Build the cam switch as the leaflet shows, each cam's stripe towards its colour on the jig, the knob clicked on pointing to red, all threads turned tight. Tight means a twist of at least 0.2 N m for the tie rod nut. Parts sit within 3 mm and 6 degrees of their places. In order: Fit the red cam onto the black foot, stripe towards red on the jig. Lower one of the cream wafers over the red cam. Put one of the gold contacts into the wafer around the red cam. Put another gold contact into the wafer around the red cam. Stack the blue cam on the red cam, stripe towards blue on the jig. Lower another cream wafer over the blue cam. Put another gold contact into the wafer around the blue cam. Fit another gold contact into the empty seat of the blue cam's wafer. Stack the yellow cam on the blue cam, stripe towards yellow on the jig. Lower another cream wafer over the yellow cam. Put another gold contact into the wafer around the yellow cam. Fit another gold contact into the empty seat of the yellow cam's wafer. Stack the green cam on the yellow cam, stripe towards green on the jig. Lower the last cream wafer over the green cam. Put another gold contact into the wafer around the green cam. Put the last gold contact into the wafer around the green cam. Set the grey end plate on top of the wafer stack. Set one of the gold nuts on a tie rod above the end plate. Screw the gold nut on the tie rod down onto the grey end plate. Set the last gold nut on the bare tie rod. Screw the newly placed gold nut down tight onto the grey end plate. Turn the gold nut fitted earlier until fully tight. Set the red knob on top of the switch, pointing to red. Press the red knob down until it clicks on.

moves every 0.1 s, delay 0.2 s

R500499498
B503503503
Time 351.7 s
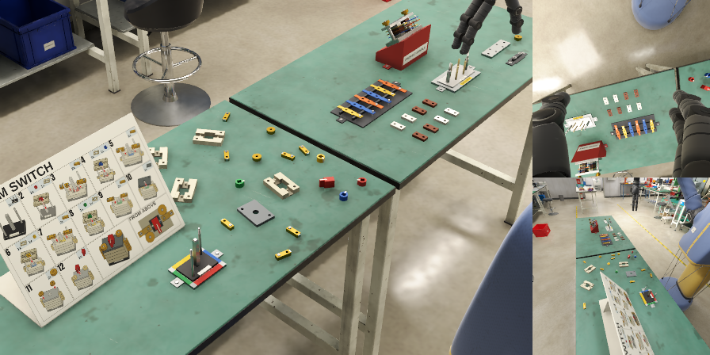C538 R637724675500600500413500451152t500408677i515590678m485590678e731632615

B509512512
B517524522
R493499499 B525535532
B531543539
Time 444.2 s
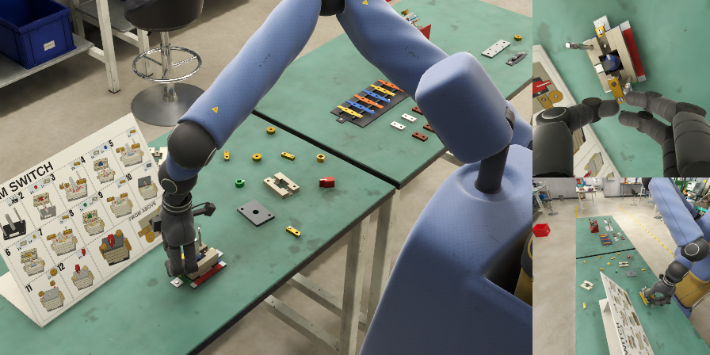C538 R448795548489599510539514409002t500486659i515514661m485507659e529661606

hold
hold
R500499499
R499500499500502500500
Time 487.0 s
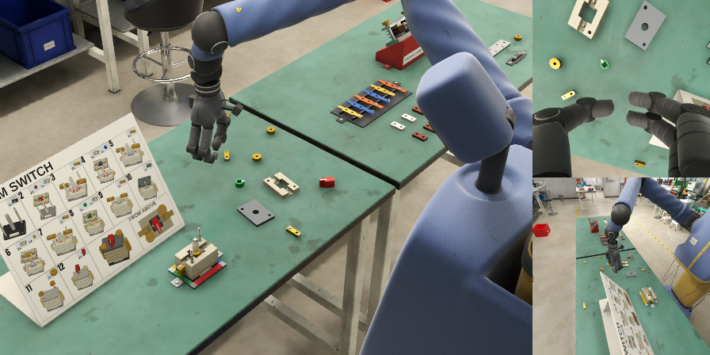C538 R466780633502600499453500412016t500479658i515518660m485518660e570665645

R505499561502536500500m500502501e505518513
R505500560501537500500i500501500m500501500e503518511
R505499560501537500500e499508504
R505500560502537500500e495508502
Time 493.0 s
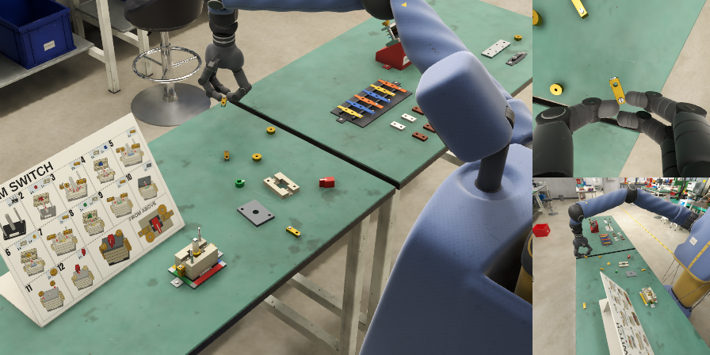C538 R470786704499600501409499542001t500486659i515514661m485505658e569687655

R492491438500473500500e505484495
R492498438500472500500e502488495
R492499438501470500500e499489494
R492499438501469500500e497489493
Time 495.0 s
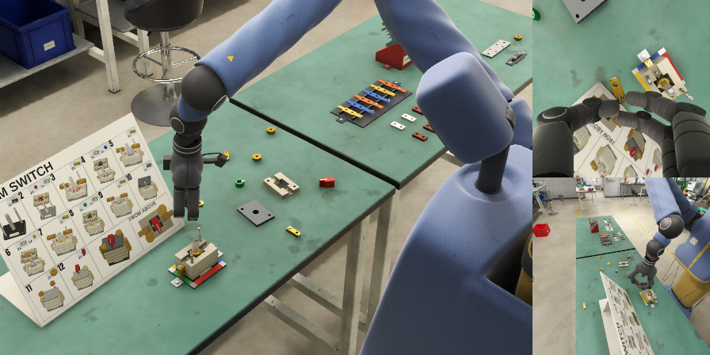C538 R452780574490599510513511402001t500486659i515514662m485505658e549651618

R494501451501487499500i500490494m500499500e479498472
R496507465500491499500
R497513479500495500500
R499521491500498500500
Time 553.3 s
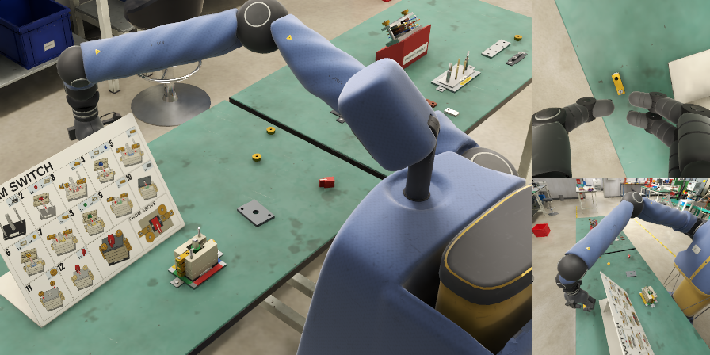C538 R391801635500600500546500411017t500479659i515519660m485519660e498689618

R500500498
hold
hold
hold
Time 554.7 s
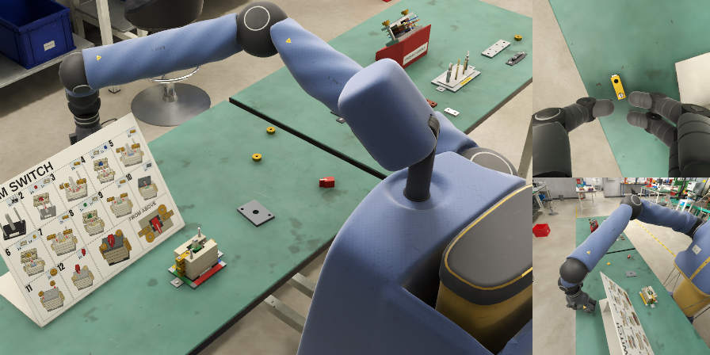C538 R390805635500600500546500411017t500479659i515519660m485519660e498691619

R500505499
R500505499
R501504499
R501503498
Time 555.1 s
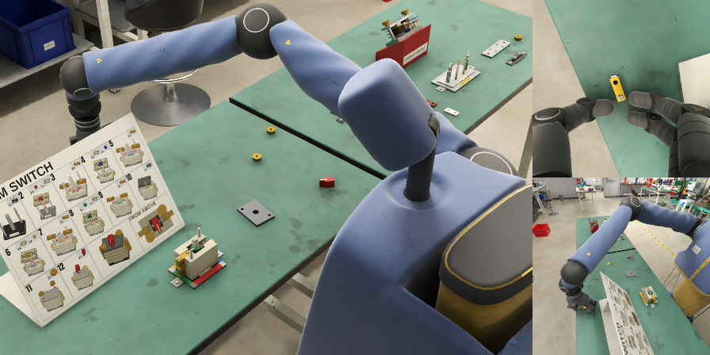C538 R390807635500600500546500411017t500479659i515519660m485519660e498693620

R501503499
R500498499t500501500
R500498498
hold
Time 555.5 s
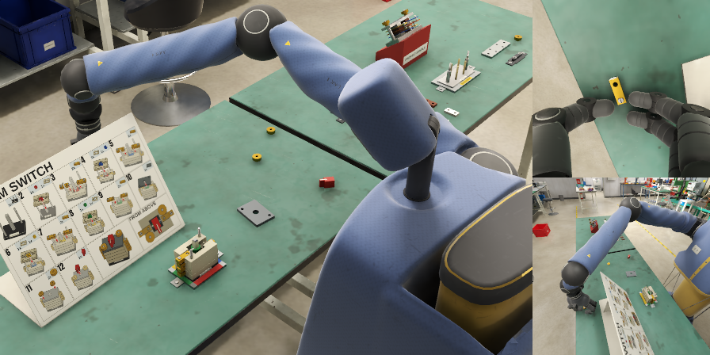C538 R391809635500600500546500411017t500479659i515519660m485519660e498694620

hold
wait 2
Rt500502500i500499500m500499500
Rt500505500i500495500m500495500
hold
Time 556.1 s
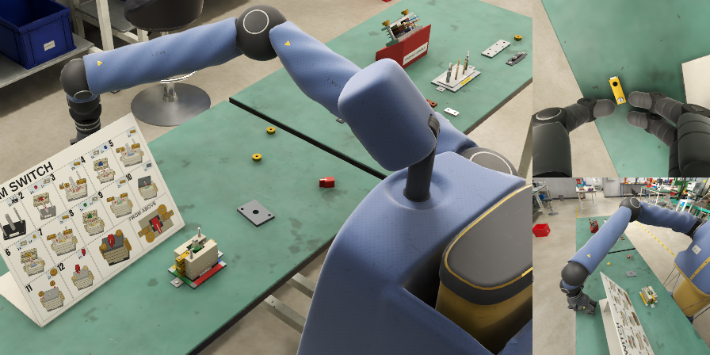C538 R391809635500600500546500411016t500480659i515519660m485519660e498694620

Rt500504500i500495500m500495500
Rt500504500i500495500m500495500
Rt500499500i500500501m500495500
Ri500501500m500495500
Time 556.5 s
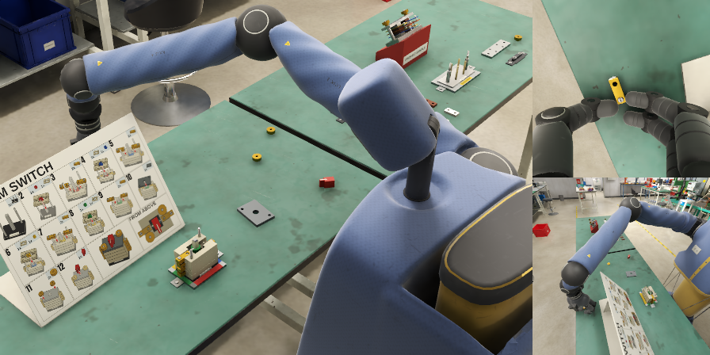C538 R391809635500600500546500411006t500485659i515514660m485513660e498694620

Rt500500499i500499499m500500499
Rt500504498i500496498m500500499
Rt500506497i500494498m500498498
Rt500507496i500494497m500496498
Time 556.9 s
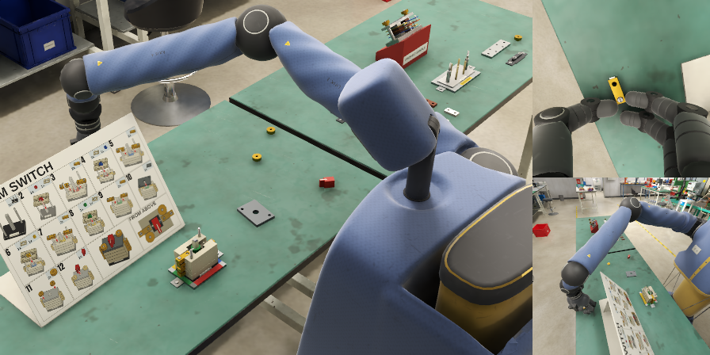C538 R391809635500600500546500411005t500484659i515514660m485509659e498694620

R500495498
R500491499t500505498m500499500
R501487500t500503499i500495498m500502501
R504485502
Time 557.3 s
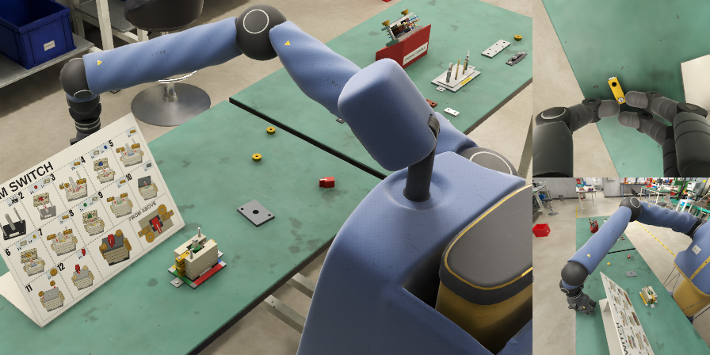C538 R390808635500600500546500411002t500486658i515514660m485506658e498693620

R511484509
R519483516500501500500
R531480518500499500500
R544477516499495499500
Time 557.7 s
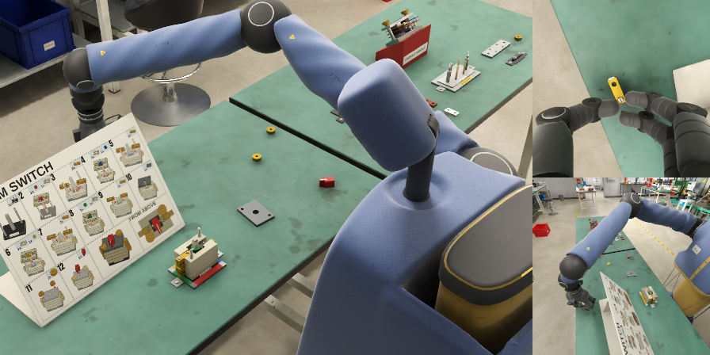C538 R394802638500600500546500411003t500486659i515514661m485508658e500690621

R552473509499485499500
R556473499499475499500t500503498e547465520
R556472490498465499500t500504498m500499500e545460512
R554472483497456498500t500505497i500494497e541461506
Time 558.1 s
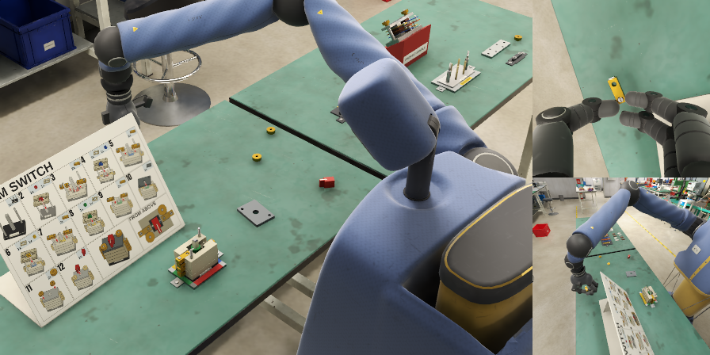C538 R413792644500600500559500419003t500486659i515514661m485508658e517679632

R553475477497450498500i500493497m500498499e538463501
R551480473497448498500t500506496m500498499e535466498
R550487470496447498500e532469496
R546492466495447499500t500507496i500492496m500498499e528473495
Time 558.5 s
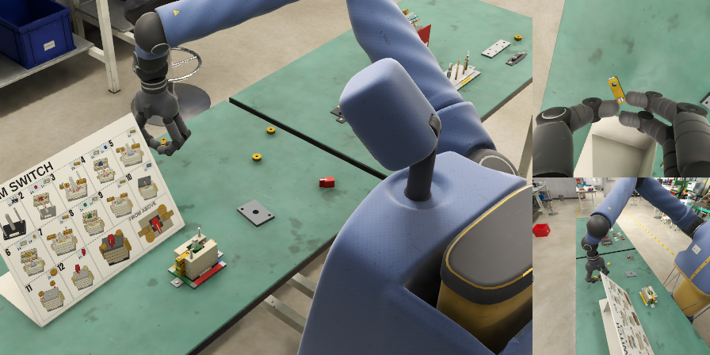C538 R436782636502600498596498472002t500486659i515514661m485507658e538661636

R544497463495447499500e524476493
R542498460495447499500e521478492
R539498457494446500500e518480491
R536498454493445501500e514481489
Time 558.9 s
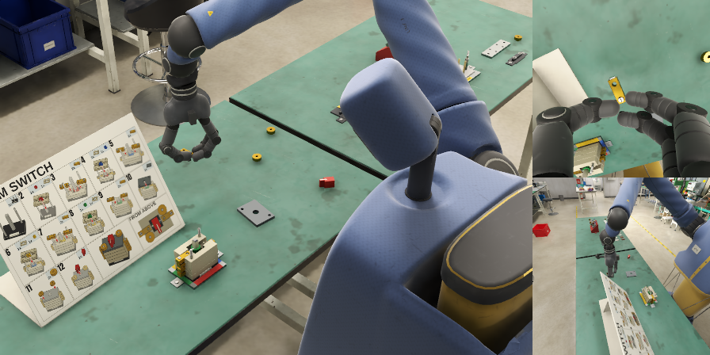C538 R456779622505600495587498548001t500486659i515514661m485505657e552648633

R531499451493445501500e509482487
R526499448493445501500e504493495
R519499445493450501500e498501500
R511499444493457502500
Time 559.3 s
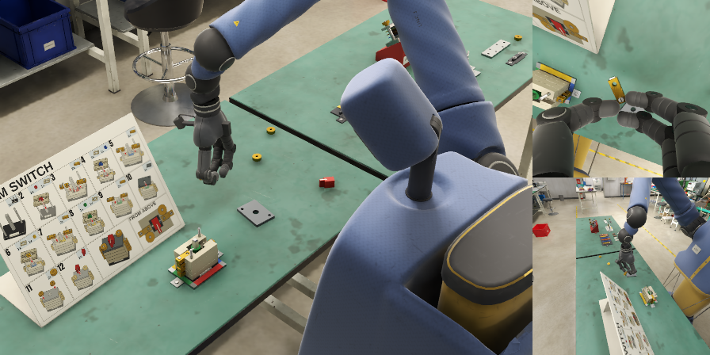C538 R471779602508599493525505597001t500487659i515515661m485505657e559638628

R501499446495468502500
R491499448496478501500
R487503459498487500500
R487509472498493500500
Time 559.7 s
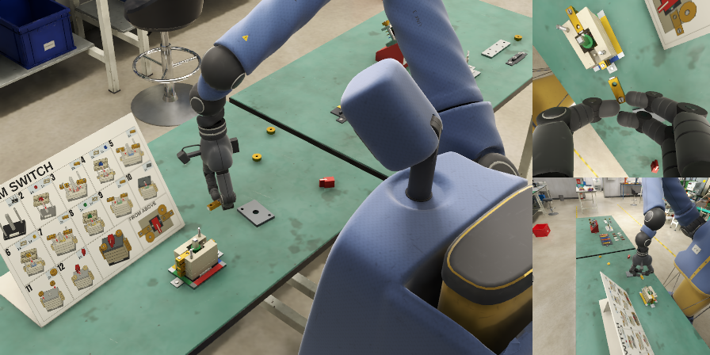C538 R474779580510599491469512594001t500487659i515515661m485505657e556637625

R492516485t500506497i500491496e480510499
R497522494499499500500t500505497i500492496m500501501
R499520497
R500513498t500504498i500493497
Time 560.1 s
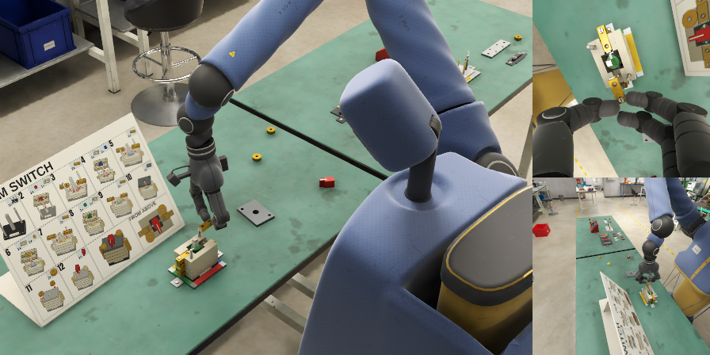C538 R470785570512599490460514591001t500487659i515515661m485505657e545638621

R500506498t500502498i500494497m500502501
hold
Rt500503498
hold
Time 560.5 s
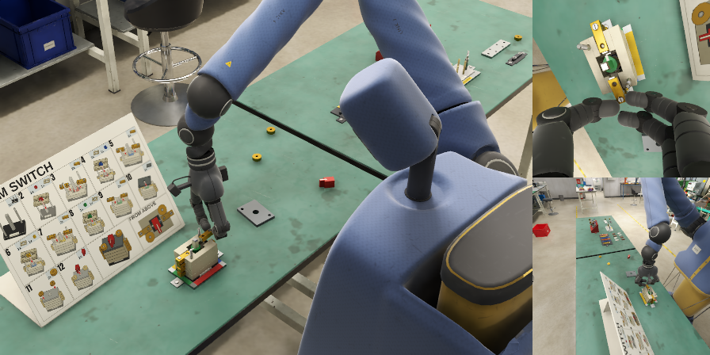C538 R470790569512599490459514590002t500486659i515514661m485507658e541642622

R500499499
R501500499500502501500
R503501498500505501500
R503502498500505500500
R501502498
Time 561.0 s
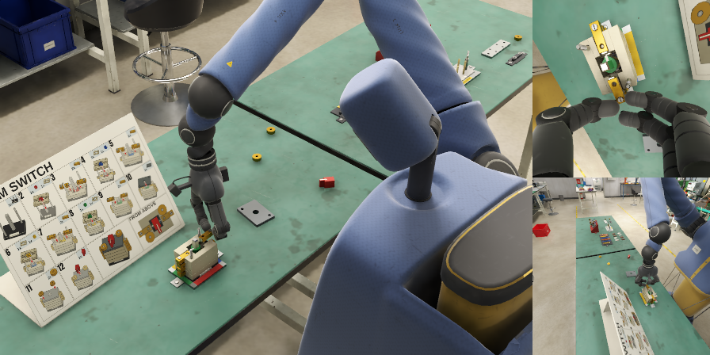C538 R470790569510599490461514591002t500486659i515514661m485507658e542642623

R499502499
R498501500
R498501500501500501500
R499500498503500502500
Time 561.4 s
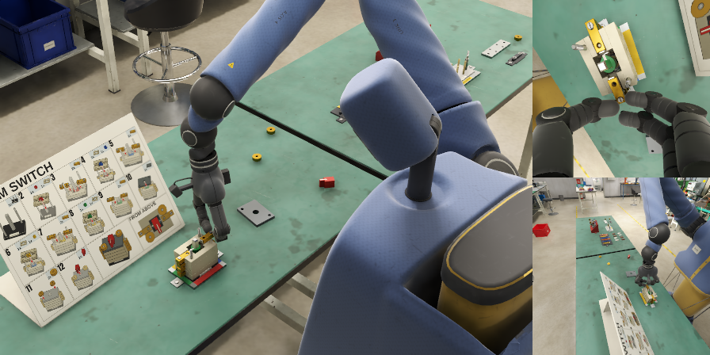C538 R470792569510599489464514592002t500486659i515514661m485507658e542643624

R500500497503500503500
R500501496503500503500
R501502498502500503500
R502501499502500502500
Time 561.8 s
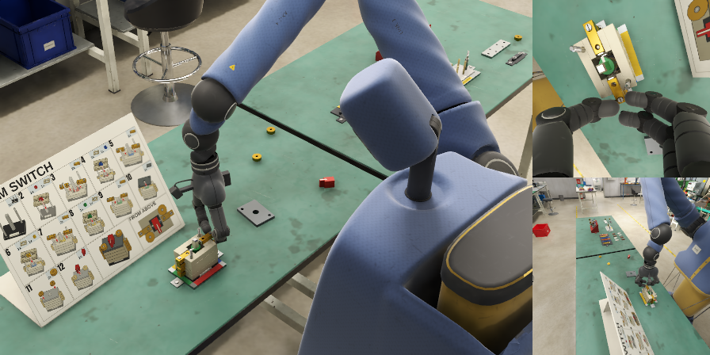C538 R470792569507599492464510593002t500486659i515514661m485507659e541643623

R501501500502500502500
R500501498
R500501498
hold
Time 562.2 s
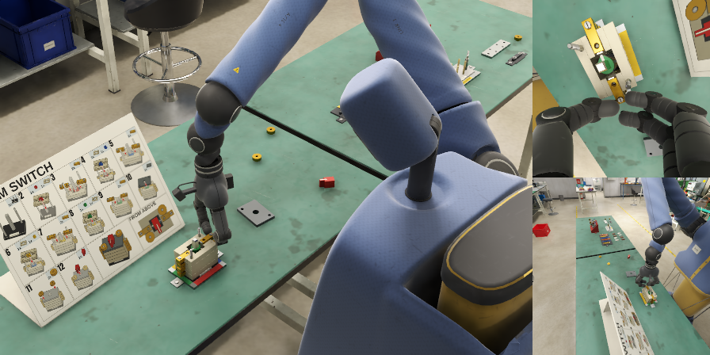C538 R470794569504600495464506593002t500486659i515514661m485507659e541642623

hold
Rt500503499i500495498
R501498500t500501499i500498499
R502498501t500499500i500501500
R503496501t500498500i500502500m500502500
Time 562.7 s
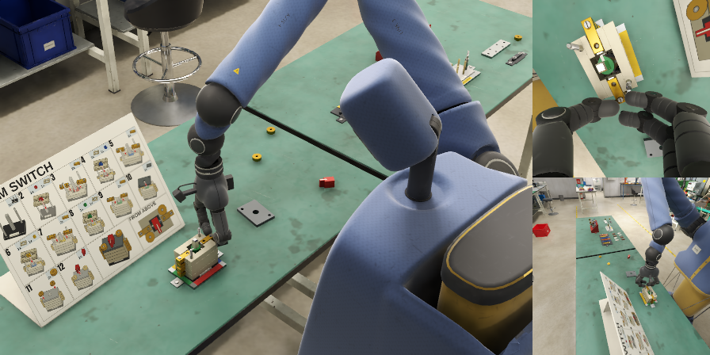C538 R470794569504600495464506593002t500486659i515514661m485507659e541643623

R503491502t500496500i500504500m500504500
R503486502t500494500i500507500m500510501
R503486502501501500500t500487500i500514500m500518501
R503488503501504500500t500481501i500520504m500524503e510493499
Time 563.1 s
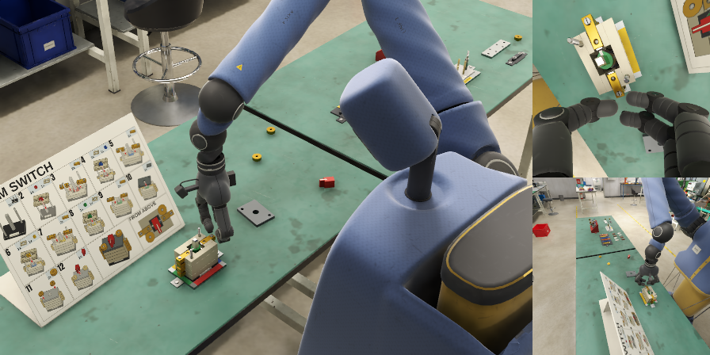C538 R471792571504600495464506593008t500483659i515516661m485510659e544642623

R507493512501513500500t500483504m500520505e515498506
R513497523501523499500t500489504e523504516
R521500536501536499500m500506503e533510525
R526503545502547499500e541513530
